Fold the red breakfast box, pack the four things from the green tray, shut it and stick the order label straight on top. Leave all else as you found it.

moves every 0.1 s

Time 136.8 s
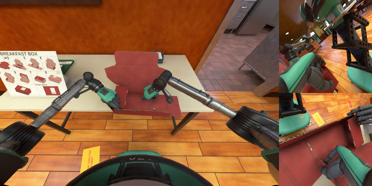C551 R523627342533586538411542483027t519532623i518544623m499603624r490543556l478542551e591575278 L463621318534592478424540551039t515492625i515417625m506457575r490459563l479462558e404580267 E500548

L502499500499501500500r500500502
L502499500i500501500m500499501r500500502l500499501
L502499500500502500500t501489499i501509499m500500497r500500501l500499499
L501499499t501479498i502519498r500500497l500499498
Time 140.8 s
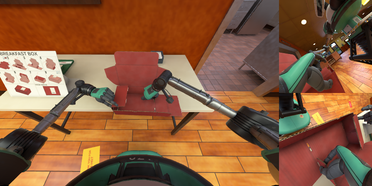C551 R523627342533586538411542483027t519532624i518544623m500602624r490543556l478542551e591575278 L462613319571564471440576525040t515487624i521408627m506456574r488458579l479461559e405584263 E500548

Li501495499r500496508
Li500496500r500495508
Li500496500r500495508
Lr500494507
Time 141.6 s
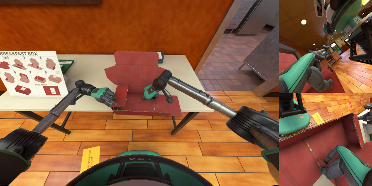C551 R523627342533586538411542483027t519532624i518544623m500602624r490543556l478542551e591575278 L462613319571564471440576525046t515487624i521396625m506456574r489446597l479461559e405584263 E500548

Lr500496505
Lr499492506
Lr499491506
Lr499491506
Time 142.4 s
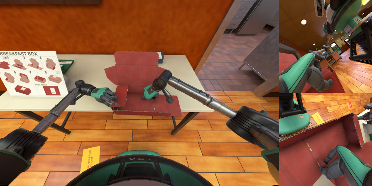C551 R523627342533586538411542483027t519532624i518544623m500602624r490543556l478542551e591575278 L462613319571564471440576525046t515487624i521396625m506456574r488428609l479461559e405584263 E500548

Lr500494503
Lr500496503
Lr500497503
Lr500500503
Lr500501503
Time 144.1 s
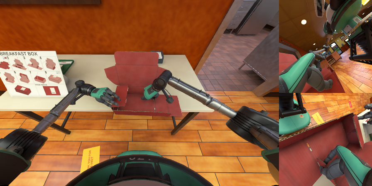C551 R523627342533586538411542483027t519532624i518544623m500602624r490543556l478542551e591575278 L462613319571564471440576525046t515487624i521396625m506456574r488406621l479461559e405584263 E500548

L501502501502503503500r500496501
L500505501505506508500r500497501
L500506501507509512500
L499507501507509514500
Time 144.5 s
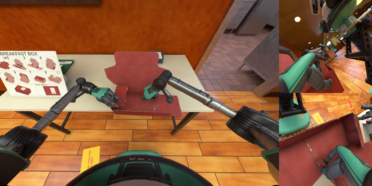C551 R523627342533586538411542483027t519532624i518544623m500602624r490543556l478542551e591575278 L461615319562573470435569534044t515486623i521396625m506456574r488401622l479461559e405583266 E500548

L500507501507509514500
L500507501507510513500
L500506501505508510500
Lr499499499
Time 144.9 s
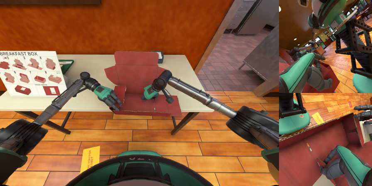C551 R523627342533586538411542483027t519532624i518544623m500602624r490543556l478542551e591575278 L460618319544585470430553548044t515485623i521396625m506456574r488401622l479461559e405580269 E500548

hold
hold
hold
Lt505492501
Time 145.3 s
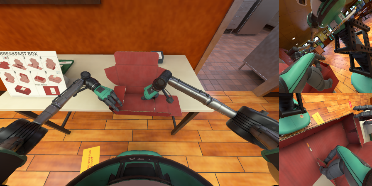C551 R523627342533586538411542483027t519532624i518544623m500602624r490543556l478542551e591575278 L460618319543585471430552549044t515485623i521396625m506456574r487400621l479461559e405580270 E500548

Lt505483501r500501500
Lt504482501
Lt501478498
Lt499474494
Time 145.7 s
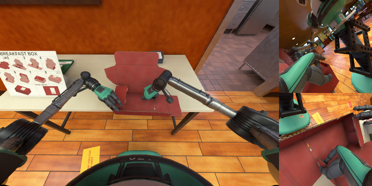C551 R523627342533586538411542483027t519532624i518544623m500602624r490543556l478542551e591575278 L460618319543585471430552548029t520470625i521396625m506456574r487401621l479461559e405580270 E500548

Lt498473492
Lt497480493
Lt497488495
hold
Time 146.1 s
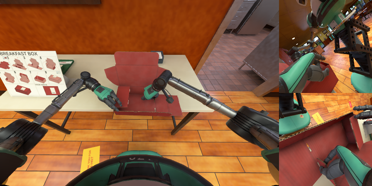C551 R523627342533586538411542483026t519532624i518544623m501601624r490543556l478542551e592575278 L460618319543586470429552548009t519450620i521396625m506456574r487401621l479461559e405580270 E500548

hold
L504502500505499506500
L506505499509499512500
L507508498510499515500
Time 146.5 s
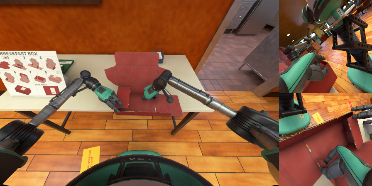C551 R523627342533586538411542483026t519531624i518544623m501601624r490543556l478542551e592575278 L460619319533592478424540552005t519446618i521396625m506456574r487401621l479461559e403579268 E500548

L507509499509498514500r501500501e490495495
L506507500506493509500r501500502
L506504502502488504500i500498499r502501502
L505504503500485501500
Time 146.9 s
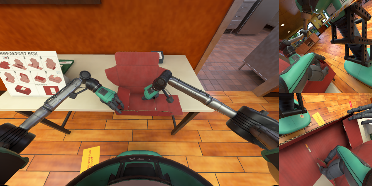C551 R523627343534586538411542483026t519531624i518544623m502599624r490543556l478542551e592575278 L461621319524596487415527545005t520446618i522395625m506456574r489400622l479461559e399578265 E500548

L505504504500485500500i499497499r500504501
L504503503500489500500i498494498r498504500
L504503503i498498500r498501499
Li497500500r497498498
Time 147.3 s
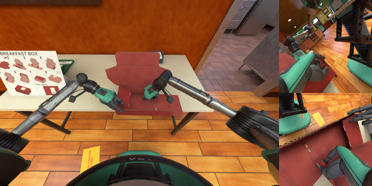C551 R524627343534586538411543483025t519531624i518544623m502599624r490543556l478542551e592575278 L461621319526596490411528535006t520446618i522393624m506456574r487401622l479461559e396578261 E500548

Li497502501r497497497
Li496503501
Li496505502r500501499
Li496506502r502504502
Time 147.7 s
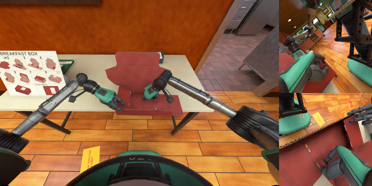C551 R524627343534586538411543483025t519531624i518544623m502599624r490543556l478542551e591575278 L461621319526596490411528536006t520446618i520395624m506456574r485398619l479461559e396578261 E500548

hold
Li502499500r502503503
Li504498499r503503503
Li505497499r503504502
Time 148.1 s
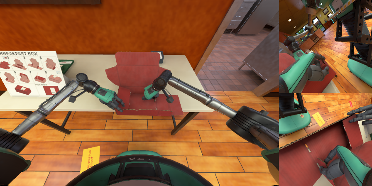C551 R523627343534586538411543483025t519531624i518544623m502598624r490543556l478542551e591575278 L461621319526596490411528535006t521447618i522395624m506456574r488401623l479461559e396578261 E500548

Li503497499r503504501
Li500496499r502503499
Li498498500r500500498
hold
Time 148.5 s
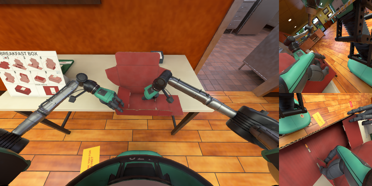C551 R524627343534586538411543483025t519531624i518544623m502598624r490543556l478542551e591575278 L461621319526596490411528535007t521447618i523392623m506457574r490402622l479461559e396578261 E500548

L504503502500500501500
L504504502503501507500i499501501r497499500
L504504502505501514500r495499501
L504505502507501518500r494499502
